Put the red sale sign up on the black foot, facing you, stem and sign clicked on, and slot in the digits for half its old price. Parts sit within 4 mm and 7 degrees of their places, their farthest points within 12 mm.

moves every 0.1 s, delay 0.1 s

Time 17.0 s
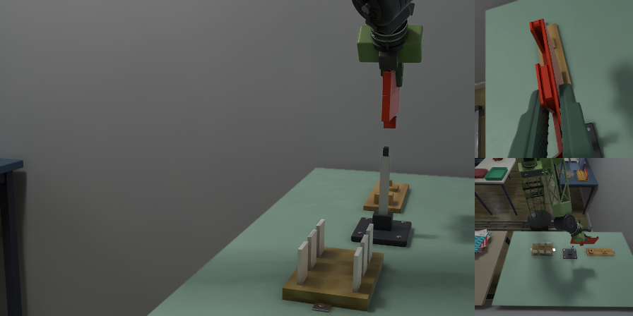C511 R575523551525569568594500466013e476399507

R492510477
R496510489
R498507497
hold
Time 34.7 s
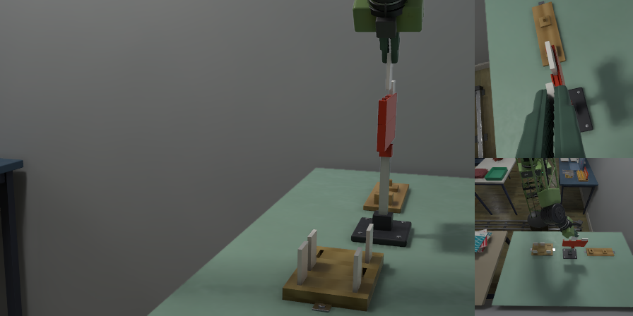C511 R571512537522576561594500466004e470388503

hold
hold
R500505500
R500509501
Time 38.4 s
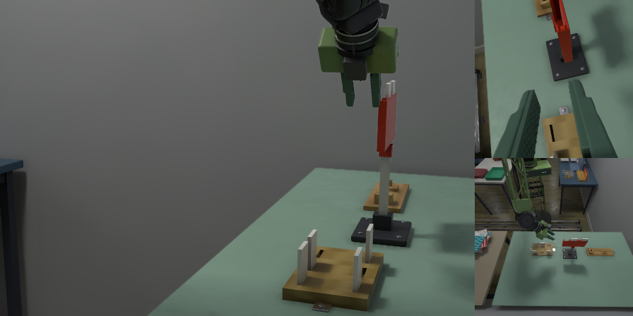C511 R549530500522576562594500466030e467391475

R476534469
R475535470
R475534470
R475535469
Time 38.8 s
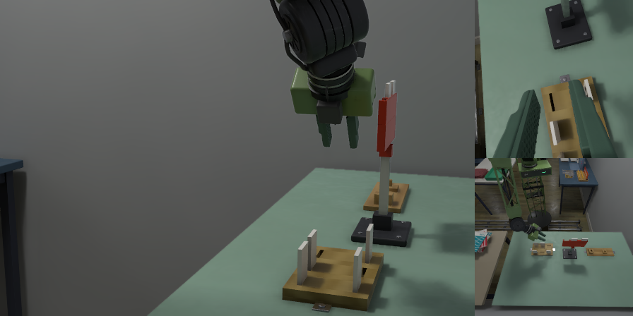C511 R537547485522576562594500466030e468399463

R477536471
R478537473
R483536479
R488533486
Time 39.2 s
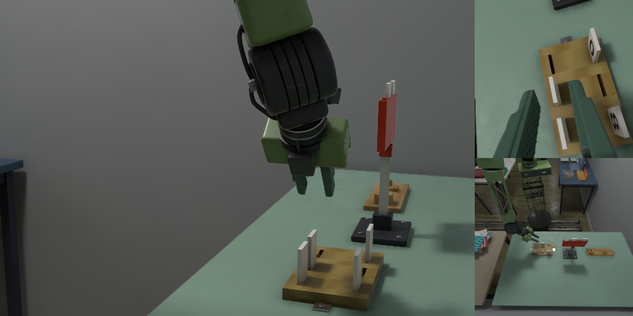C511 R528561474522576562594500466030e469410451

R494525493499500500500
R497516497
R499507499
hold
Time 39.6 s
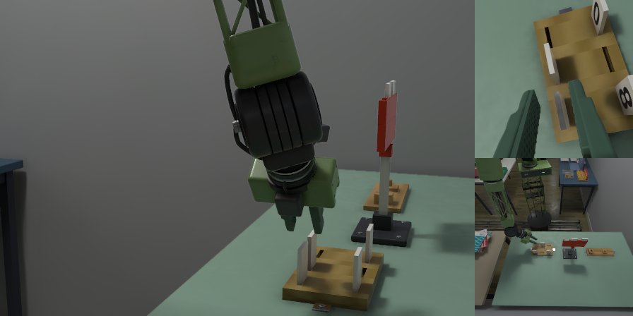C511 R526571471522576561594500466030e471416449

hold
R500500500
R500501500
R500505500
R500509500
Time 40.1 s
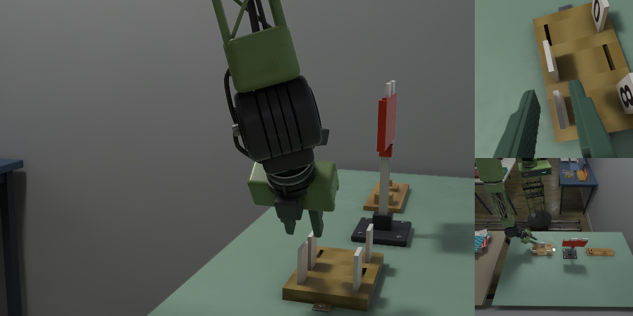C511 R526571471522576561594500466030e471417449

R501514500
R501516500
R500514500
R500510500500500500470
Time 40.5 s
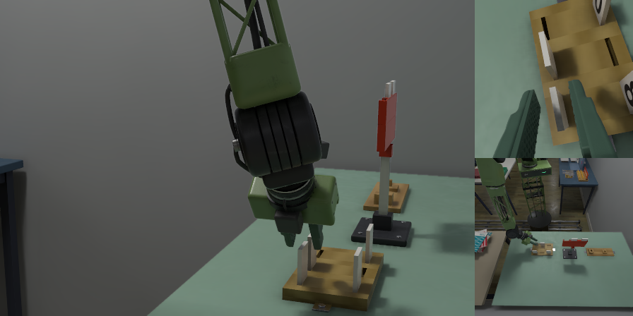C511 R526577471522576561594500466030e472422448

R500506500
R500503500
R500501500
hold
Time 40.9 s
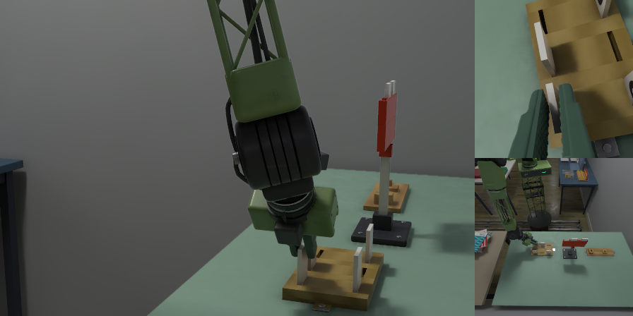C511 R526580471522576561594500466005e473424448

hold
R500494500
R500486500
R501473501
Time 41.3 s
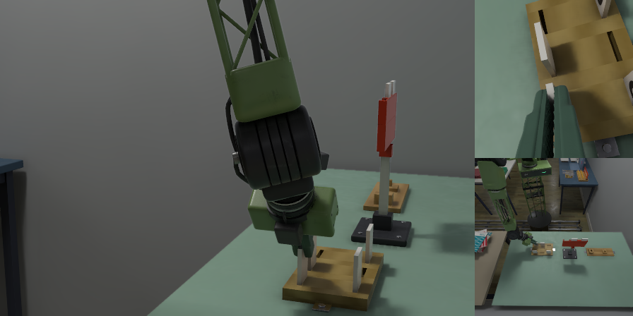C511 R526578471522576561594500466004e472421448

R503463503
R507456509
R512455516
R518456522
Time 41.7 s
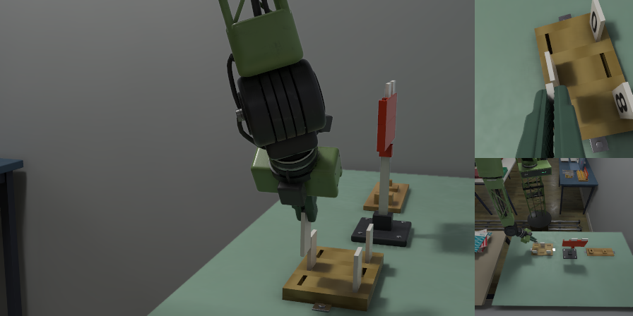C511 R528561474522576561594500466004e469406454

R521457527
R523459528
R523460529
R523460529
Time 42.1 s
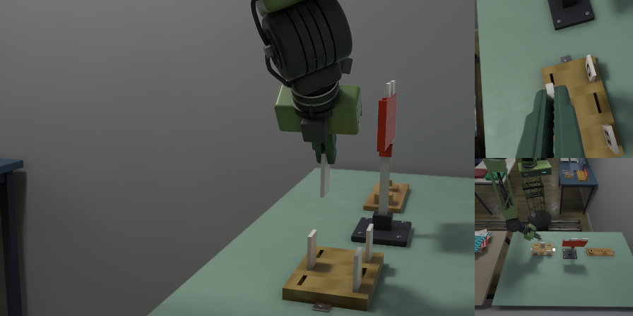C511 R537543485522576561594500466004e467394466

R524459529
R524459529
R524460529
R523461530
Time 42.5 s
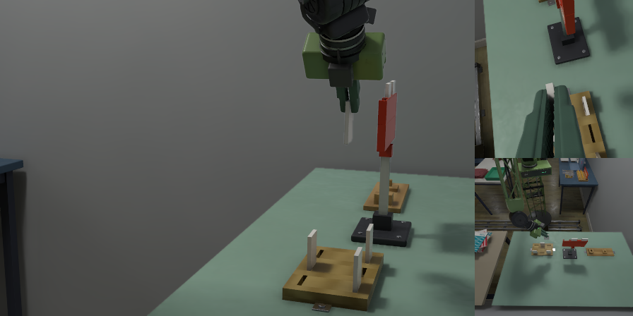C511 R548525498522576561594500466004e464384477

R524463531
R525470536
R526479540
R524491540
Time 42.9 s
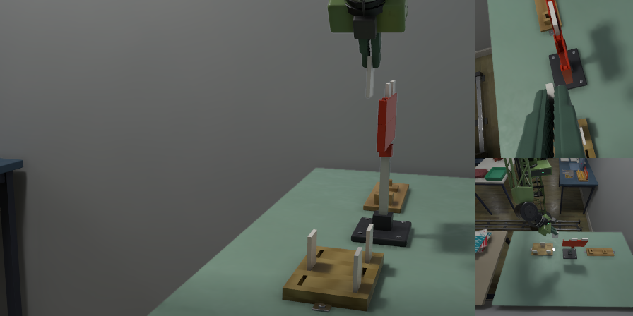C511 R559510513522576561594500466004e464381489

R520501535
R513508523
R506510511
R502506502
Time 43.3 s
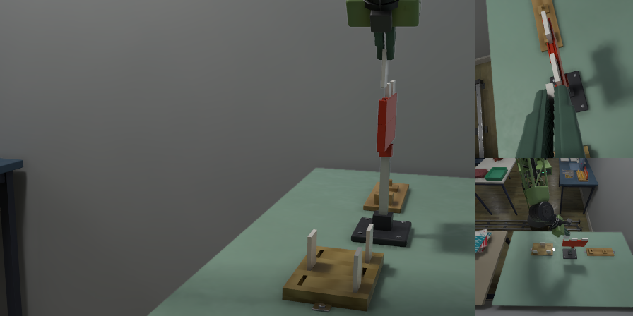C511 R566512526522576561594500466004e468385496

hold
hold
hold
R500505500
R500509501
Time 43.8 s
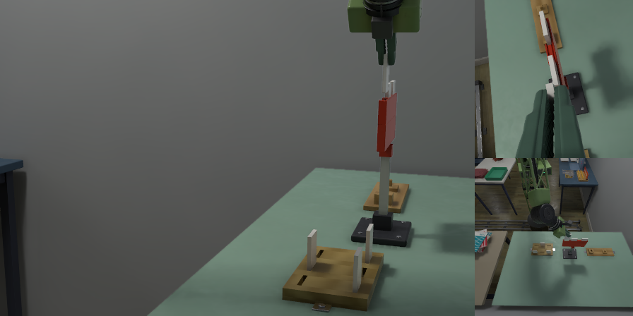C511 R566512526522576561594500466004e468386495

R500513501
R500515500
R500519500
R500521500
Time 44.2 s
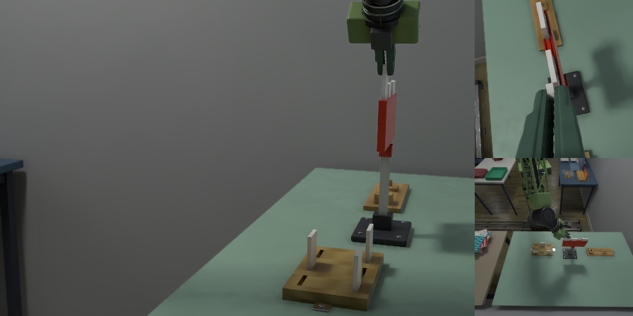C511 R566518526522576561594500466004e471390495

R500518500
R500512500
R500505500
R500501500
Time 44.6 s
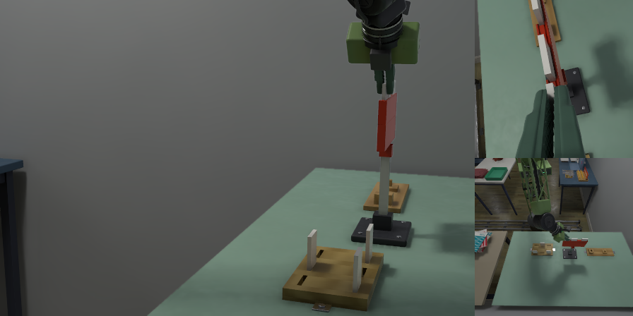C511 R566525526522576561594500466004e473394495

hold
hold
R500499500500500500524
R500498500
hold
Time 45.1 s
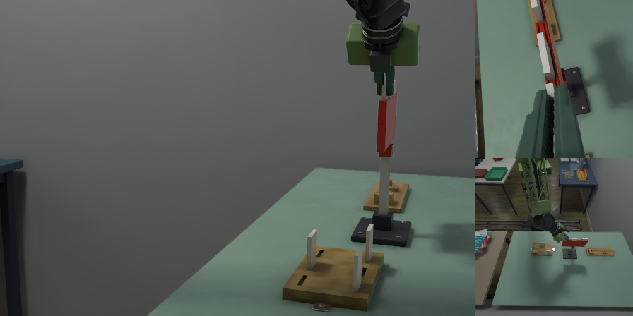C511 R566525526522576561594500466012e472394495

hold
hold
hold
hold
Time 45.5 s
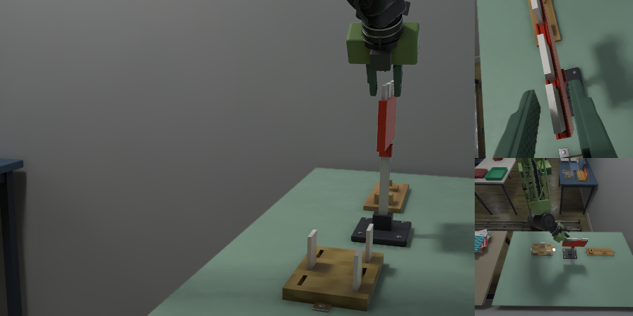C511 R566525526522576561594500466030e472394495

hold
hold
hold
R500494499
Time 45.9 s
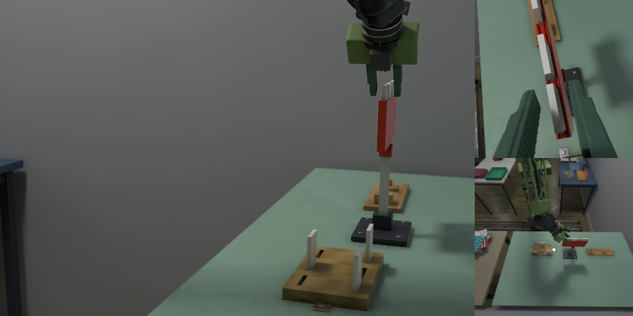C511 R566525526522576561594500466030e472394495

R499487497
R496477495
R492471495
R477471497
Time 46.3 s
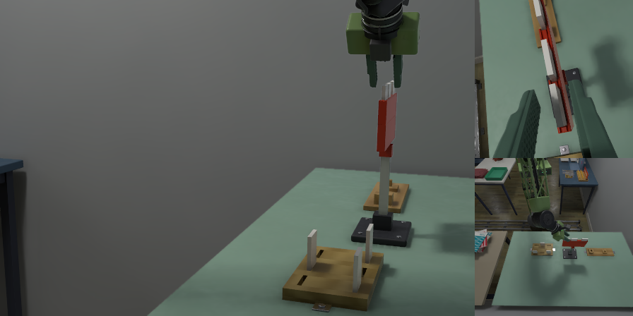C511 R565518525522576561594500466030e469387494

R463476499
R460482500
R465488501
R475493501
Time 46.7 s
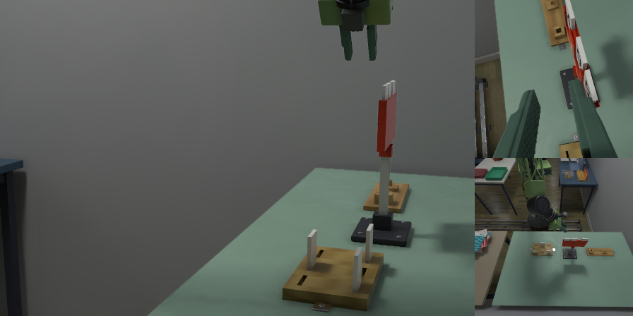C511 R549508524522576561594500466030e459372494

R484495501
R493498501
hold
hold
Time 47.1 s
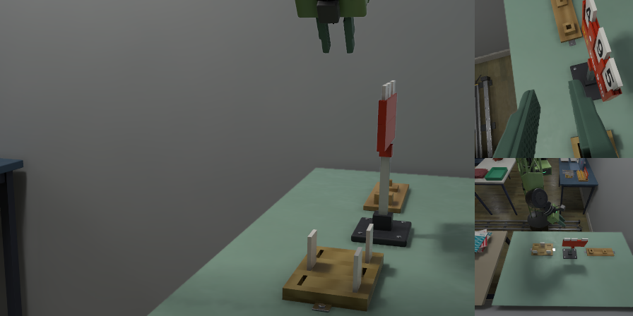C511 R545506525522576561594500466030e457369494

hold
hold
hold
hold
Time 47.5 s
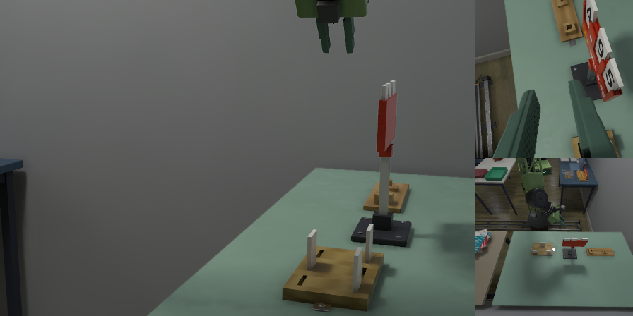C511 R545506525522576561594500466030e457369494

hold
hold
hold
hold
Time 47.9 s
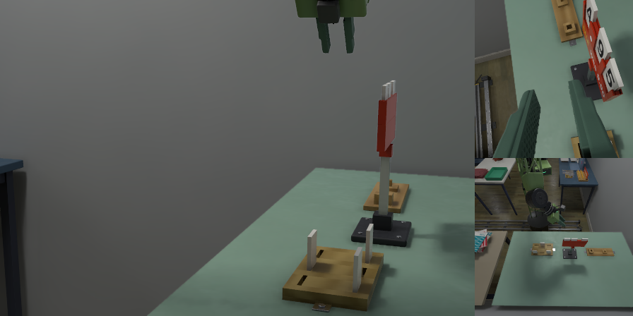C511 R545506525522576561594500466030e457369494

done
